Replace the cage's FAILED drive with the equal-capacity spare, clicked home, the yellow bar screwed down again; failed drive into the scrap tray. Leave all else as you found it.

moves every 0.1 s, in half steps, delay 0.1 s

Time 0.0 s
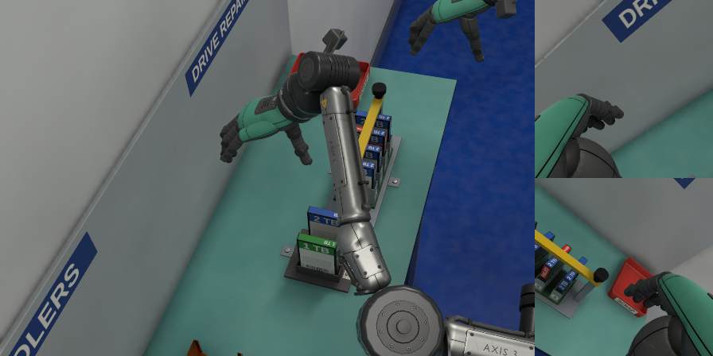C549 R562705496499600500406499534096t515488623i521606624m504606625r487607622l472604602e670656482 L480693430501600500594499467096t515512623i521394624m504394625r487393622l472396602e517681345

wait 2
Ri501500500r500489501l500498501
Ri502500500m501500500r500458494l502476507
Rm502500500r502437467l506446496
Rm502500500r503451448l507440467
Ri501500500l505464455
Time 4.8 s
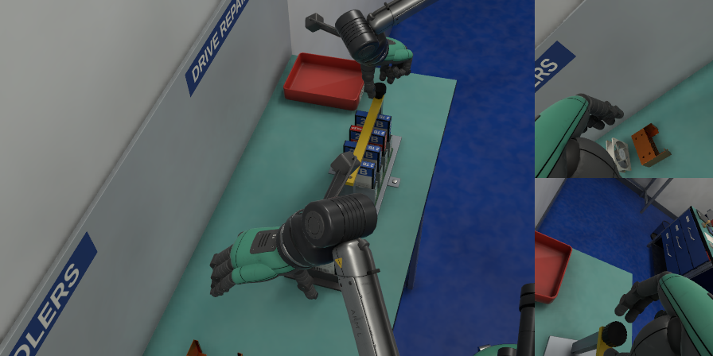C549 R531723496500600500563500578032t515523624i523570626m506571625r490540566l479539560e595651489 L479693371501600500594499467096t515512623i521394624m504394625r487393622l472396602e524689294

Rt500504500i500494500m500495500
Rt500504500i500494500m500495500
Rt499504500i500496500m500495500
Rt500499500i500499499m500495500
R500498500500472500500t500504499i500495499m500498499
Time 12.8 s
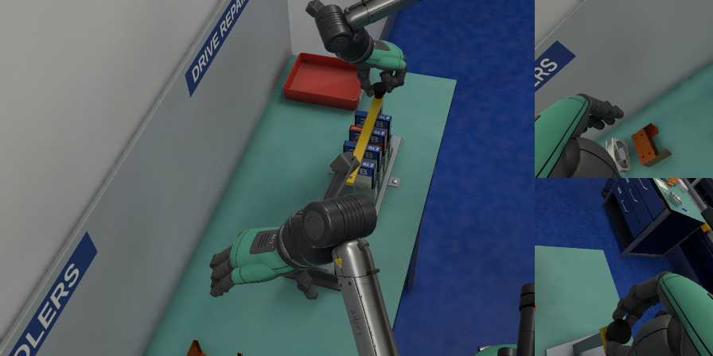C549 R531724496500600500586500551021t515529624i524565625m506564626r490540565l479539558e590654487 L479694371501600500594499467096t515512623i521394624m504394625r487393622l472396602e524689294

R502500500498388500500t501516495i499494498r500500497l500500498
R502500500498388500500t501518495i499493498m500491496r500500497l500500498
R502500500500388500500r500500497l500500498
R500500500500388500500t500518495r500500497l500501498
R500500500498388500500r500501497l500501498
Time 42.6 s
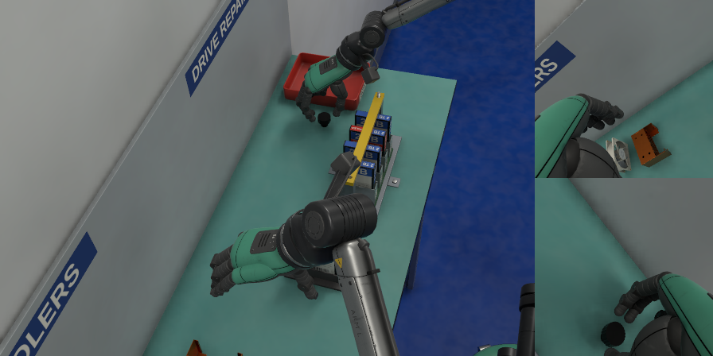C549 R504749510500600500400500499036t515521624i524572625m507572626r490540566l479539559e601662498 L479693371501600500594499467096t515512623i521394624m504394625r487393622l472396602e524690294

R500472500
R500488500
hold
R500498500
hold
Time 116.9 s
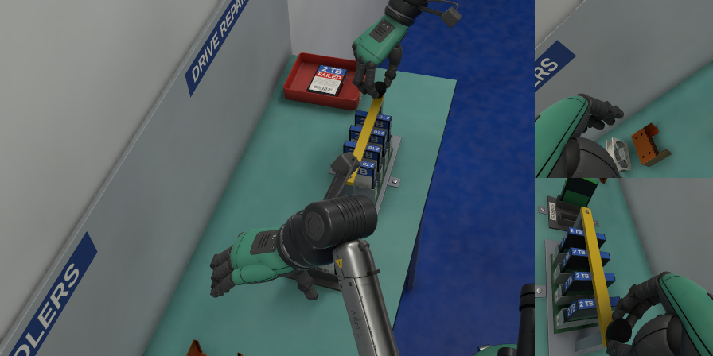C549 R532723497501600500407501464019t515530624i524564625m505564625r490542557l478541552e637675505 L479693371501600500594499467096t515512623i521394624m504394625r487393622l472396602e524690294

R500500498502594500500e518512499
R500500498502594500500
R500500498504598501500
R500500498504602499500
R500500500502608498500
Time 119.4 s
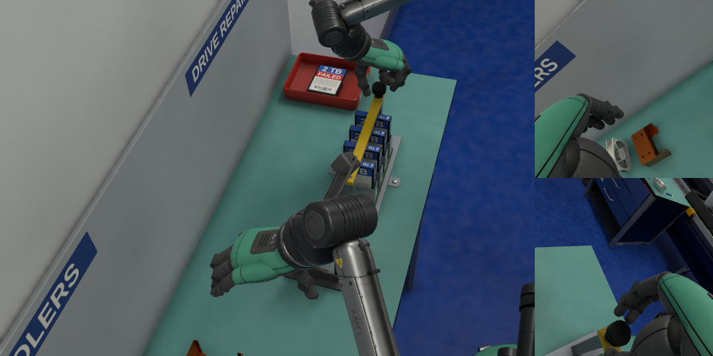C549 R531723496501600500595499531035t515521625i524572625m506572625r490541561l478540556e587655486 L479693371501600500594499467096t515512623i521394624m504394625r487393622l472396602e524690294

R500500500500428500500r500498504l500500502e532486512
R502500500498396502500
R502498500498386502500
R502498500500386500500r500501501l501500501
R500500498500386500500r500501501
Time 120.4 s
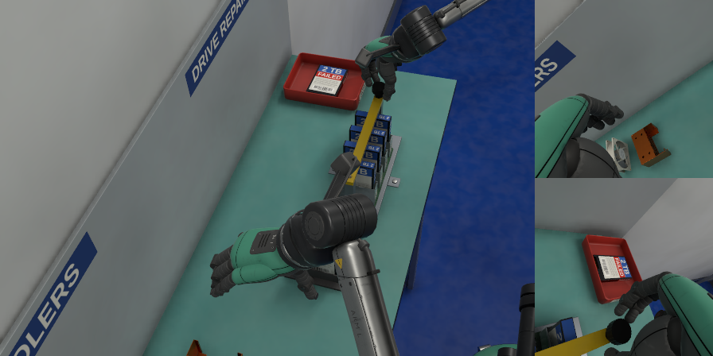C549 R532723496501600499450501586036t515521625i524572625m506572625r490540566l479539560e622657500 L479693371501600500594499467096t515512623i521394624m504394625r487393622l472396602e524690294

R500502500500390500500
R500500500500392500500
R500500502498396500500
R502500502498400502500
R502500502498402500500
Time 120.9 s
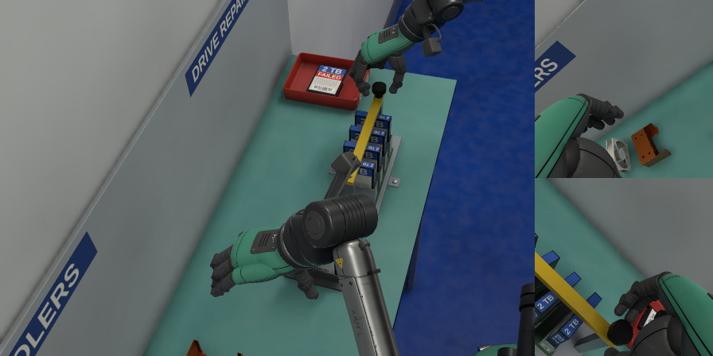C549 R531723496501600500400501498036t515521625i524572625m506572625r490540566l478539560e639680505 L479693371501600500594499467096t515512623i521394624m504394625r487393622l472396602e524690294

R502500502498400500500
R499498504498394500500e445466502
R500498502498388502500
R500500500498386502500
R498498498498384502500
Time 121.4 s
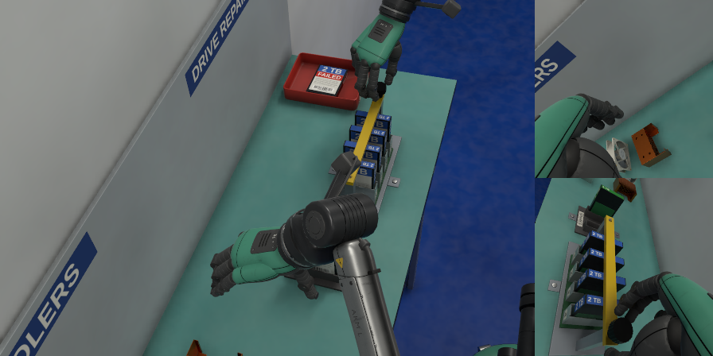C549 R532723497501600500444501417036t515521625i524572625m506572625r490540566l478539560e624671505 L479693371501600500594499467096t515512623i521394624m504394625r487393622l472396602e524690294

R498500498498384500500
R498500498498384500500
R500500498500386500500
R502500500500386500500
R502498500500384498500
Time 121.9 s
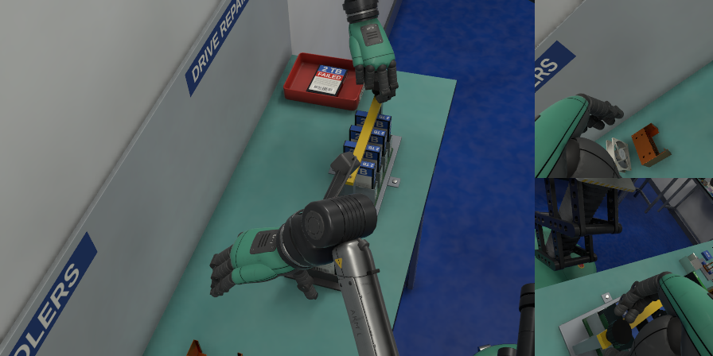C549 R531723496499600499543500409036t515521625i524572625m506572625r490540566l478539560e597668498 L479693371501600500594499467096t515512623i521394624m504394625r487393622l472396602e524690294

R500498500500384498500t500503500i500498500m500498500
R500498500502384498500t500506500i500495500m500496500e455474461
R502498500502390500500t500506500m500496500e472464468
R502496500502426498500t500505500i500495500m500496500
R502498502502470498500t500502500i500495500m500496500
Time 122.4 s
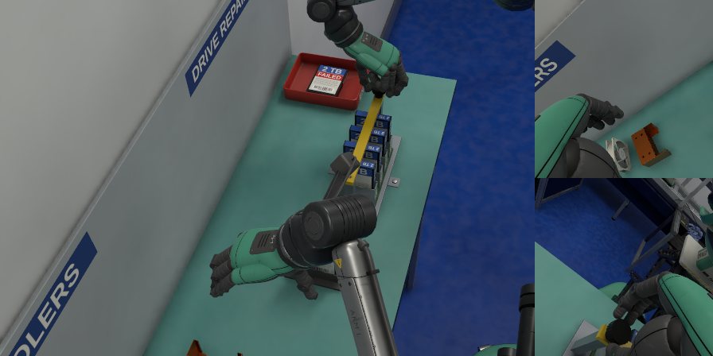C549 R531723496500600499597500477026t515527625i524568625m506568625r490540566l478539560e586664491 L479693371501600500594499467096t515512623i521394624m504394625r487393622l472396602e524690294

Rt500500499i500495500m500496500
R502500502i500495500m500496500
Ri499500500m500498500
Rt501508499i499498499m500499499l500500499
R500500500500520500500t502515497i499495498m500496498r500500497l501500497
R500500500502564500500t502519495i499492497m500493497
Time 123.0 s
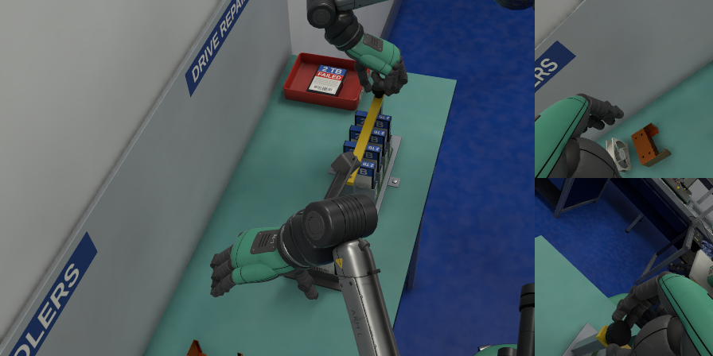C549 R531723496501600500598499482022t515526624i524564626m506564625r490540566l478539560e586663490 L479693371501600500594499467096t515512623i521394624m504394625r487393622l472396602e524690294

R502500500502600500500i499492497r500500497l501501497
R502500500500612500500i499491497r500500497l501501497
R502500500500614500500r500500497e555504533
R502500500502614500500m499492497r500500497l500500498
R502500500502614502500
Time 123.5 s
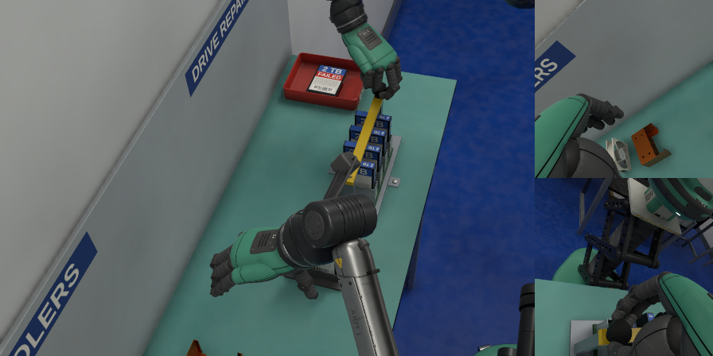C549 R531723496501600500555500417019t514529624i524563625m507564625r490540561l479540555e593665495 L479693371501600500594499467096t515512623i521394624m504394625r487393622l472396602e524690294

R502500500500614502500i498492498r500501497l500500498
R502500500500616502500e612502530
R502500500502616500500
R502500500502614500500i498491497r500501499l500501499
R502502500502612500500
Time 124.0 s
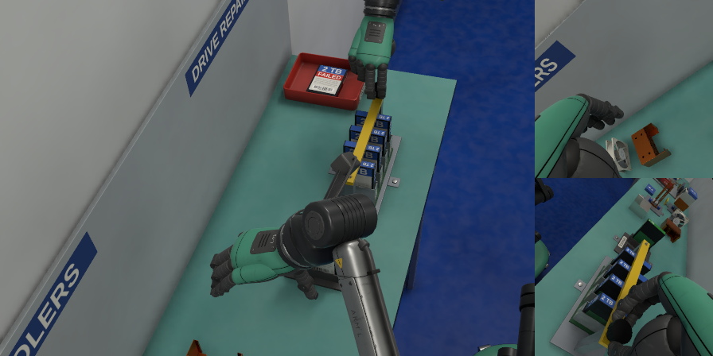C549 R531723496501600500456501410019t514529624i524564625m506564625r490541558l479540552e619665503 L479693371501600500594499467096t515512623i521394624m504394625r487393622l472396602e524690294

R502502500502608502500
R500500498502600502500r499501499l500501499e566506494
R500500498502596502500e539456479
R500500500504592501500
R500500500504588501500
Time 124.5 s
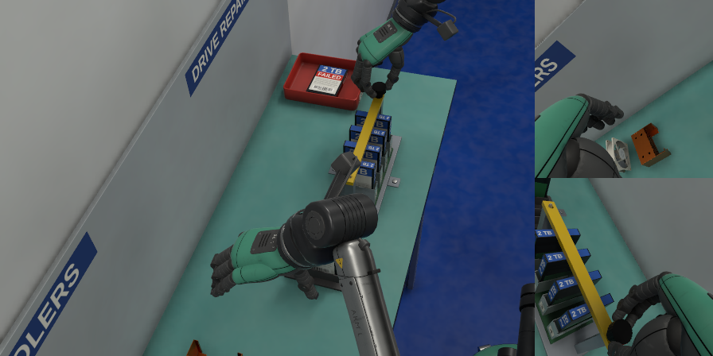C549 R531723496501600499401500483019t514529624i524563625m506564625r490542556l478542551e638666502 L479693371501600500594499467096t515512623i521394624m504394625r487393622l472396602e524690294

R502500500502584498500
R502500500500584500500e452406442
R500500500500586500500e453454470
R502500500500592500500e448490494
R502500500502604500500e431508507
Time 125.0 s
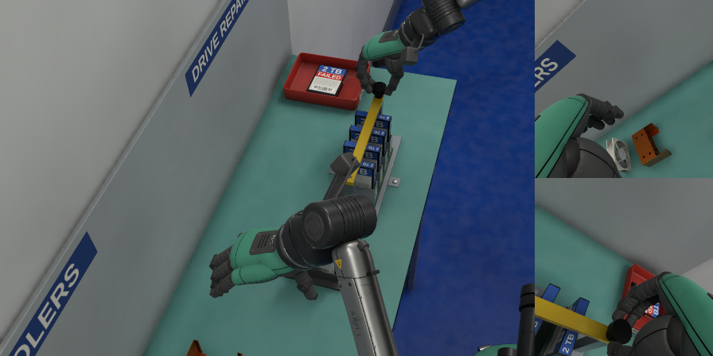C549 R531723496500600500423500563019t515529624i524564625m506564625r490542556l478542551e627642490 L479693371501600500594499467096t515512623i521394624m504394625r487393622l472396602e524690294

R500500500502612498500e414522512
R500498502502616500500e408536515
R502498502500616500500e407540508
R502498502500614500500e407532494
R502500502500614498500
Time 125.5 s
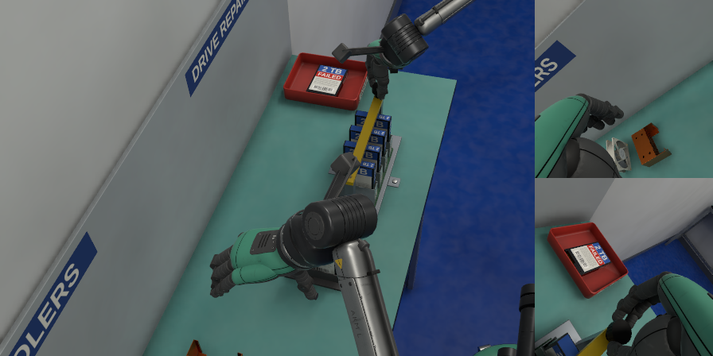C549 R531724496500600500502500600020t515529624i524563625m506563625r490542556l478542551e609648493 L479693371501600500594499467096t515512623i521394624m504394625r487393622l472396602e524690294

R502500500500616498500
R502498500500616500500
R502498500502614500500
R502498500502588500500t501509498i499496499m500497499
R502498500500546500500t501500500i500501500m500499500
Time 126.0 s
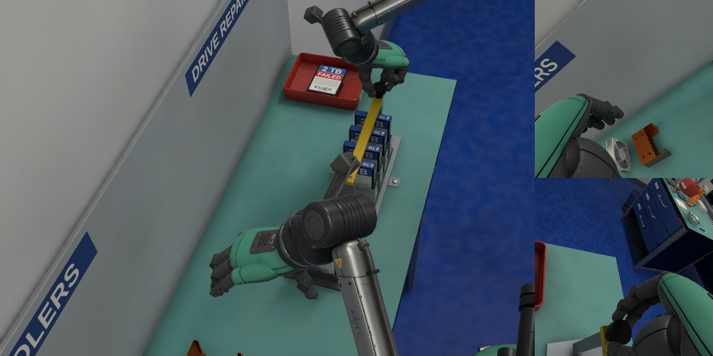C549 R531724496500600500587500549020t515528624i524563625m506563625r490542556l478542551e589653487 L479693371501600500594499467096t515512623i521394624m504394625r487393622l472396602e524690294

Rt500499500m500501500
Rt500499500i500501500m500501500
Rt500499500i500502500m500502500
Rt500498500i500503500m500503500
Rt501495500i500506500m500506500r500500503l500499503
Ri500506500m500506500r500499504
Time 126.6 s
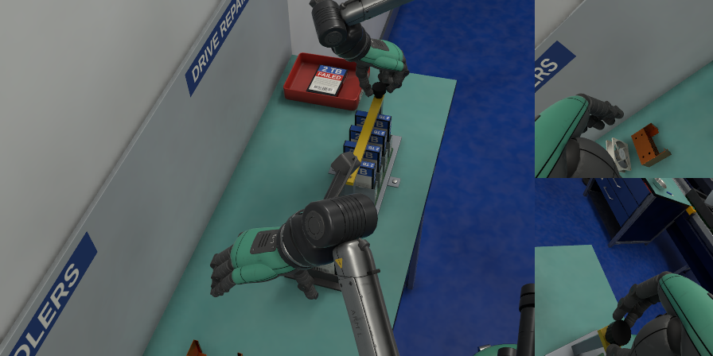C549 R531724496500600500595500530027t514525624i524567625m506567625r490542556l478542551e587654486 L479693371501600500594499467096t515512623i521394624m504394625r487393622l472396602e524690294

Rr501497504l501498506
Rr500499505l501499503
R500500500500476500500r500500504l500500503
R500500500500432500500r500501503l500500502e528488512
R502498500500398500500t500501500r500500502
